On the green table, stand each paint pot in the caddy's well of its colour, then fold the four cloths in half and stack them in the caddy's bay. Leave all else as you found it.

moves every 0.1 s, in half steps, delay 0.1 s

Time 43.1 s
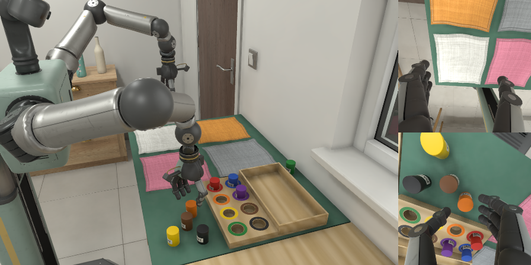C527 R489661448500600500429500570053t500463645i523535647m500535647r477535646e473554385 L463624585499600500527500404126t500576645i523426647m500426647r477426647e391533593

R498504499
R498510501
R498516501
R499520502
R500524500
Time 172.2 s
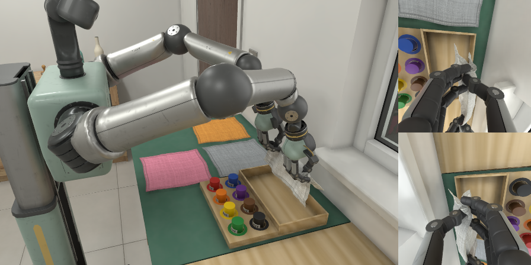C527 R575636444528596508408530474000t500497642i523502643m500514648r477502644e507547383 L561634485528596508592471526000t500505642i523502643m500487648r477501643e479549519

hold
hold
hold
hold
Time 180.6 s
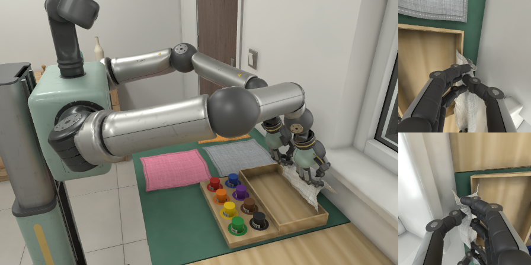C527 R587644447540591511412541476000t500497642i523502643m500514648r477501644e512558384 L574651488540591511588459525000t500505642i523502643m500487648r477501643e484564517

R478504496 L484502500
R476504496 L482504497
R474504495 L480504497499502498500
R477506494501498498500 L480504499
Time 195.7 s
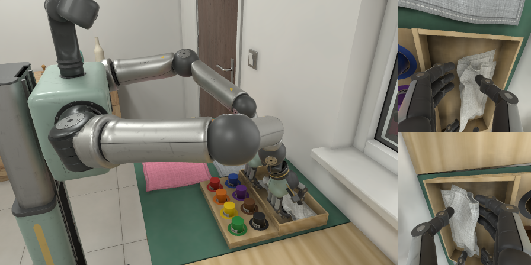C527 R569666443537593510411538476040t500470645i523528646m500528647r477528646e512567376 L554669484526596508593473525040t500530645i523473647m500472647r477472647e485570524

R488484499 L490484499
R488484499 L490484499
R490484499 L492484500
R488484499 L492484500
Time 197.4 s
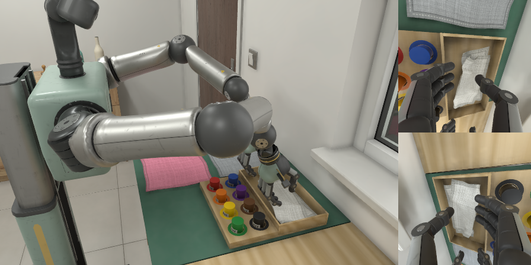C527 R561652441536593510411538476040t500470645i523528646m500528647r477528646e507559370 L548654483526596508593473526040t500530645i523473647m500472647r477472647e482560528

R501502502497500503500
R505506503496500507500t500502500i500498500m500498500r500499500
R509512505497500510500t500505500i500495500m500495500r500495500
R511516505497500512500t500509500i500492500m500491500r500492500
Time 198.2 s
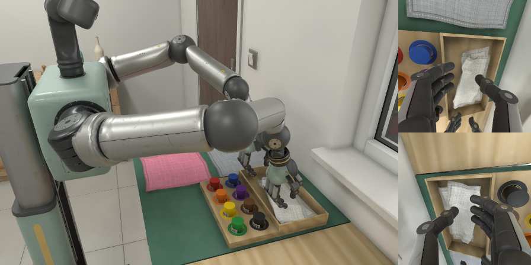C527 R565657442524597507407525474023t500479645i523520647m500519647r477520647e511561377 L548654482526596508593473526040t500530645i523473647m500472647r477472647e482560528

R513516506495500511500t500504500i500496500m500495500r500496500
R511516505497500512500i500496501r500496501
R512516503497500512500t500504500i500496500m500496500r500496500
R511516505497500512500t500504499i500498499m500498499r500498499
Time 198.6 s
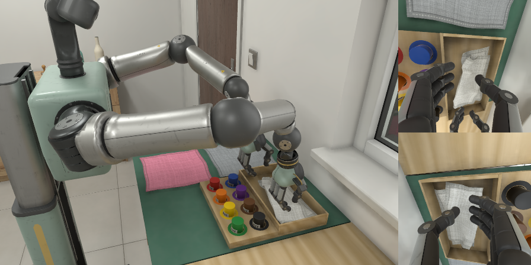C527 R568662442515599504405515473016t500482645i523517647m500516646r477517647e513564384 L548654483526596508593473526040t500530645i523473647m500472647r477472647e482560528

R509516505498500508500t500510496i500495498m500494498r500495498
R505516503499500504500t500499500i500500501m500501500r500501500 L498498501
R503518503t500503499i500498500m500499500r500498500
R502520501t500506498i500496499m500497499r500496499
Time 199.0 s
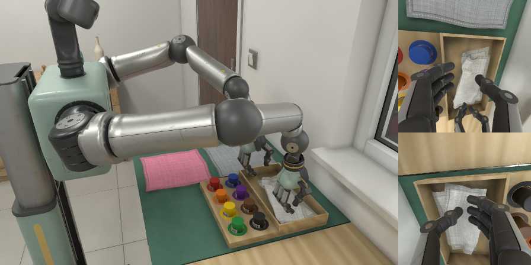C527 R570666443509600503404510473008t500487643i523514646m500513646r477514646e515566391 L548654483526596508593473526040t500530645i523473647m500472647r477472647e482560527

R504518501t500509497i500495498m500495499r500494499
R503516503t500496502i500501501m500502501r500502501
R499512502r500503501
R499510502
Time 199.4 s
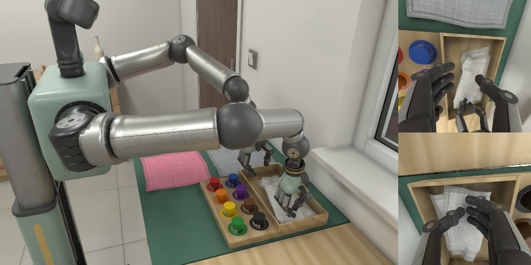C527 R571670443509600503404510473004t500490643i523511646m500511646r477512646e516569392 L548654482526596508593473526040t500530645i523473647m500472647r477472647e482560527

R499508502
R498508501i500501500
R499506502
R501506502
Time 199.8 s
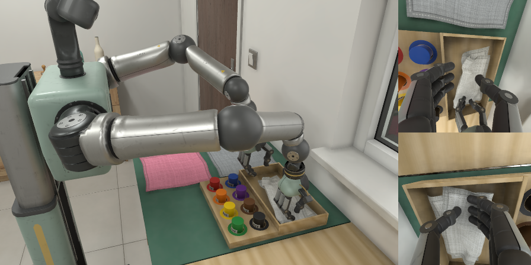C527 R571673443509600503404510473012t500484645i523514647m500514646r477514646e516571393 L548654482526596508593473526040t500530645i523473647m500472647r477472647e482560527

R503502505
R503500503
R503498503
R505498503
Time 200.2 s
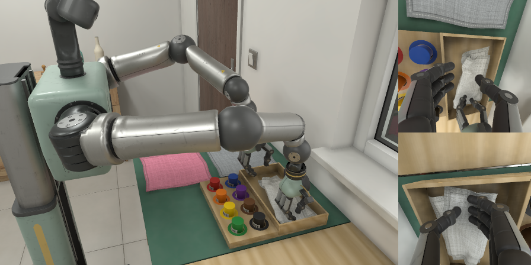C527 R573673444509600503404510473012t500484645i523514647m500514646r477514646e516572395 L548654482526596508593473526040t500530645i523473647m500472647r477472647e482560527

R505496505
R505498505
R503498505
R501498502
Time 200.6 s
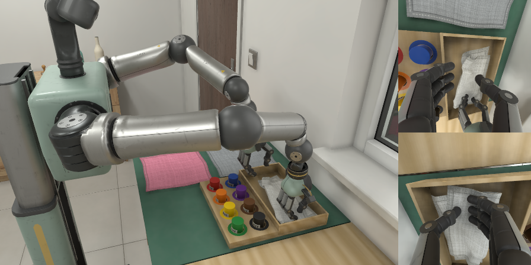C527 R574673445509600503404510473012t500484645i523514647m500514646r477514646e517572396 L548654482526596508593473526040t500530645i523473647m500472647r477472647e482560527

hold
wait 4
R498500501
R498502501
R499500502
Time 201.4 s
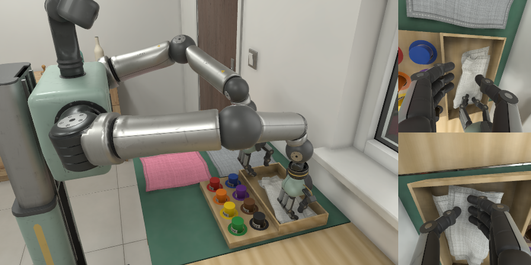C527 R575674445509600503404510473012t500484645i523514647m500514646r477514646e517573397 L548654482526596508593473526040t500530645i523473647m500472647r477472647e482560527

R503498503
R505500503
R505500505
R505498505
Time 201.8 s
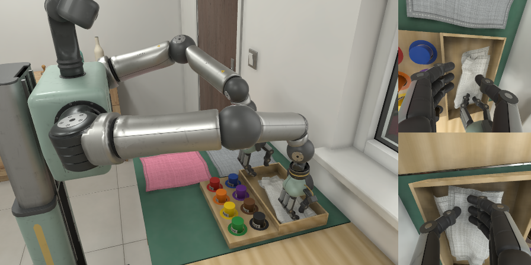C527 R576674445509600503404510473012t500484645i523514647m500514646r477514646e517573398 L548654482526596508593473526040t500530645i523473647m500472647r477472647e482560527

R505498503
R505498503
R505498505
R505500505
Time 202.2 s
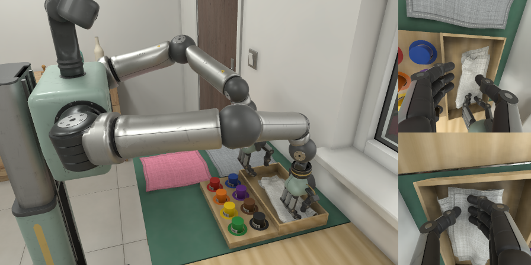C527 R578674446509600503404510473012t500484645i523514647m500514646r477514646e517574401 L548654482526596508593473526040t500530645i523473647m500472647r477472647e482560527

R503500505
hold
hold
hold
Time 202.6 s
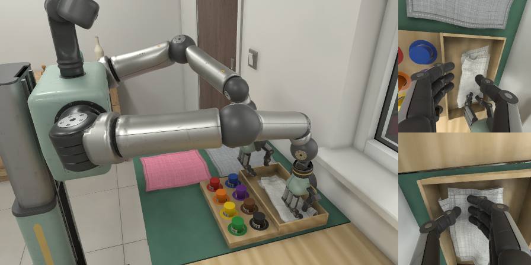C527 R579674447509600502404510473012t500484645i523514646m500514646r477514646e517574402 L548654482526596508593473526040t500530645i523473647m500472647r477472647e482560527

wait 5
R496498501i500501500
R492498500
R488498499
R486498498i500502501
R484498500
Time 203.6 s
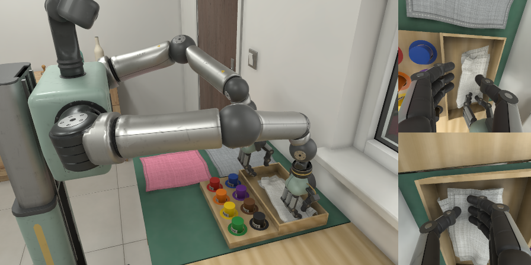C527 R578674447510600503404510473012t500484645i523514646m500514646r477514646e517574401 L548654482526596508593473526040t500530645i523473647m500472647r477472647e482560527

R484498500e499494502
R484498498
R484498498
R486498498
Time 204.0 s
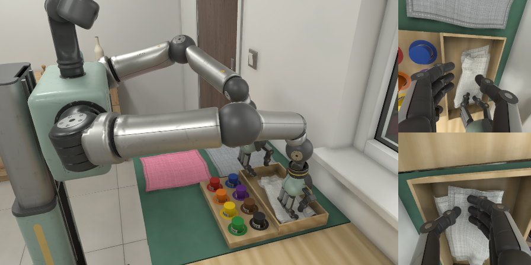C527 R575674446510600502404510473012t500484645i523514646m500514646r477514646e517572399 L548654482526596508593473526040t500530645i523473647m500472647r477472647e482560527

R484498500
R484498500
R485498500
R488498499
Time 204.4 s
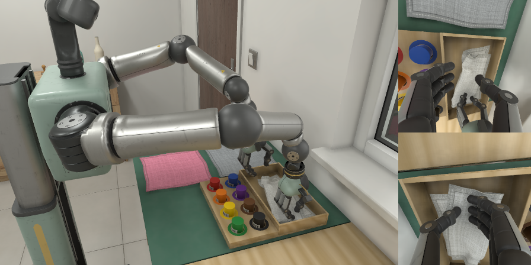C527 R572674446510600503404510473012t500484645i523514647m500514646r477514646e516571396 L548654482526596508593473526040t500530645i523473647m500472647r477472647e482560527

R490500499
Ri500501501
R496498501
hold
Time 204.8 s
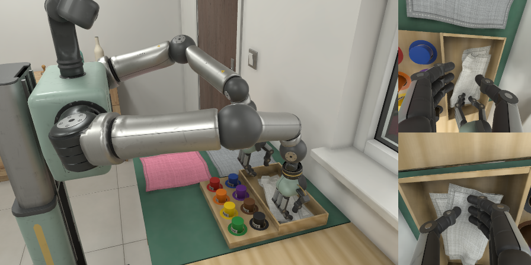C527 R570674446510600503404510473012t500484645i523514647m500514646r477514646e516571395 L548654482526596508593473526040t500530645i523473647m500472647r477472647e482560527

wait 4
Ri500502500
hold
hold
R498494501
R498488499
R498478499
R498474499i500499500
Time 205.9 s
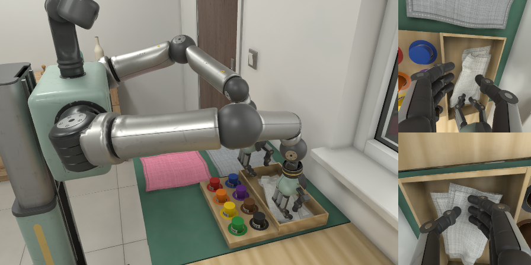C527 R570673445509600503404510473012t500484645i523515647m500514646r477514646e516571394 L548654482526596508593473526040t500530645i523473647m500472647r477472647e482560527

R501476496505500497500
R508482494512498495500
R513486491519498493500
R515490490523498492500
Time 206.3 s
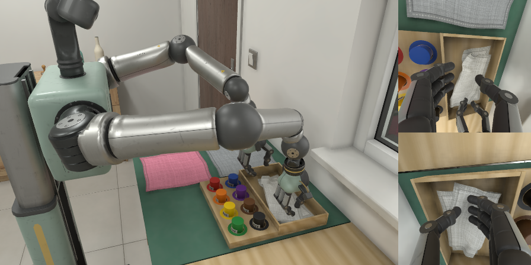C527 R572668445512599509405514473012t500484645i523514647m500514646r477514646e515569390 L548654483526596508593473526040t500530645i523473647m500472647r477472647e482560527

R513494489523496492500
R513496491519496491500
R508498494512498495500
R502502494
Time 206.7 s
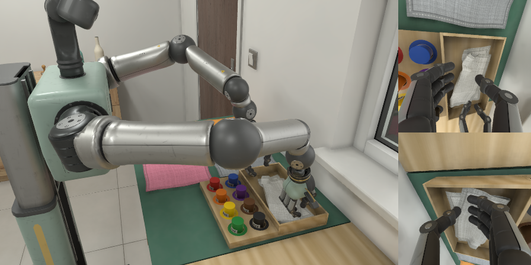C527 R576667442518596524407524474012t500484645i523514647m500514646r477514646e513571377 L548654482526596508593473526040t500530645i523473647m500472647r477472647e482560527

R499504496502500499500
R499504496
hold
hold
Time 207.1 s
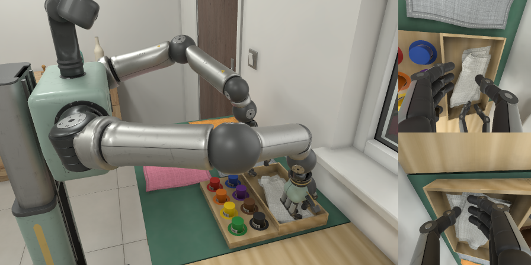C527 R576669441518595525407525474012t500484645i523514647m500514646r477514646e512572375 L548654482526596508593473526040t500530645i523473647m500472647r477472647e482560528

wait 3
R499500502
R502504501
R502508501
R504510501
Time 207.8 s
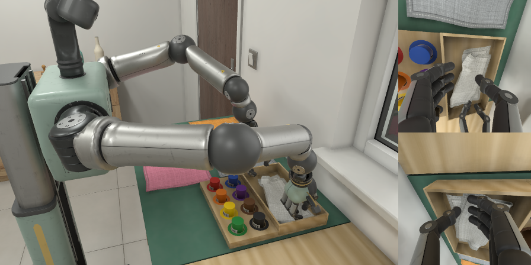C527 R576669441518595525407525474012t500484645i523514647m500514646r477514646e512572375 L548654482526596508593473526040t500530645i523473647m500472647r477472647e482560528

R502510501
R499508502
R498504501
R498502501
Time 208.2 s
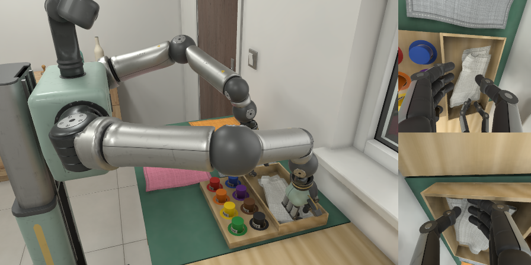C527 R577672441518595525407525474012t500484645i523514647m500514646r477514646e513574376 L548654482526596508593473526040t500530645i523473647m500472647r477472647e482560528

R498502501
R499500502
R503498503
R505498505
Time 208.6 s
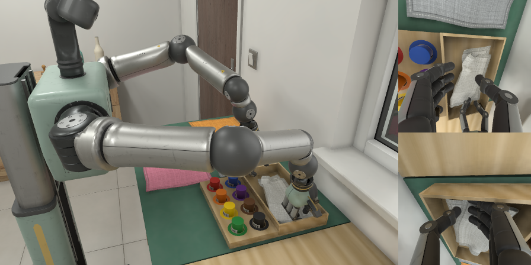C527 R578673441518595525407525474012t500484645i523514647m500514646r477514646e513574377 L548654482526596508593473526040t500530645i523473647m500472647r477472647e482560528

R507498506
R509498505
R511498505
R509498506
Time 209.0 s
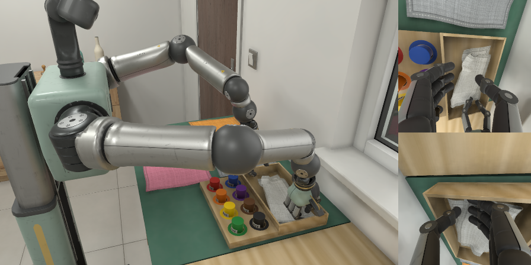C527 R580673442518595525407525474012t500484645i523514647m500514646r477514646e514575379 L548654482526596508593473526040t500530645i523473647m500472647r477472647e482560528

R507498506
R505498503
R501498502500500500500
hold
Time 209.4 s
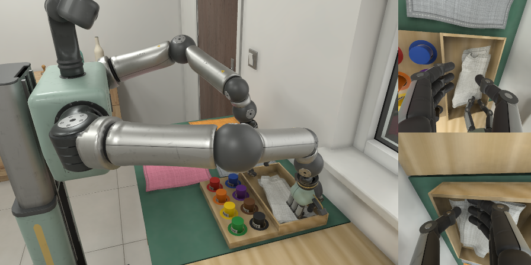C527 R582673443518595525407525474012t500484645i523514647m500514646r477514646e514575381 L548654482526596508593473526040t500530645i523473647m500472647r477472647e482560528

hold
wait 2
R498498499503500497500
R500498500508498492500t500501500i500498500m500499500r500499500
R501498498511496489500t500505500i500495500m500495500r500496500
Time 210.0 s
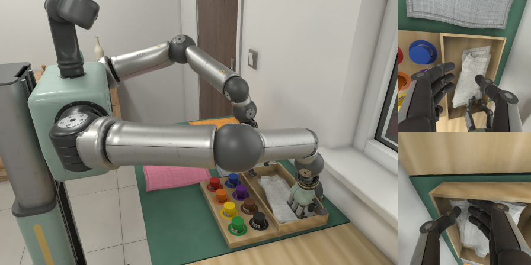C527 R582673443519595526407525474012t500484645i523514647m500514646r477514646e514575380 L548654482526596508593473526040t500530645i523473647m500472647r477472647e482560527

R501498498514496485500i500495500
R500498500514498487500i500495500m500495500r500496500
R499498502511498490500t500505500i500495500m500495500r500496500
Rt500505500i500495500m500495500r500496500
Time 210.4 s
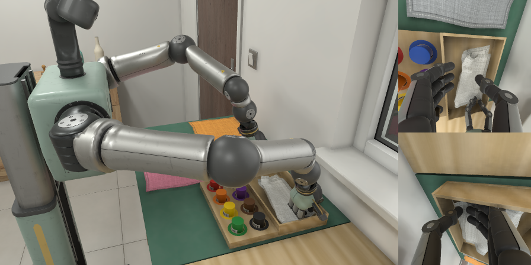C527 R583672443526590535410536475004t500488645i523509647m500510647r477510646e511578372 L548654482526596508593473525040t500530645i523473647m500472647r477472647e482560528

Ri500495500m500495500r500496500
Rt500505500i500495500m500495500r500496500
Rt500505500i500495500m500494500r500496501
Rt500506500m500494499r500496500
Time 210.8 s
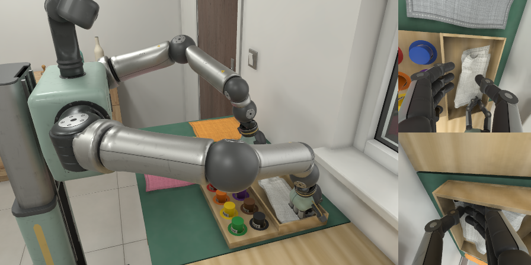C527 R583673444528588537411539475000t500492645i523504647m500506648r477506646e511578370 L548654483526596508593473526040t500530645i523473647m500472647r477472647e482560528

Rt500506499r500495500
R498498499t500506497i500497499m500493497r500498499
Rt500512494i500494498m500489496r500495498
Rt500517491i500492496m500486494r500493497
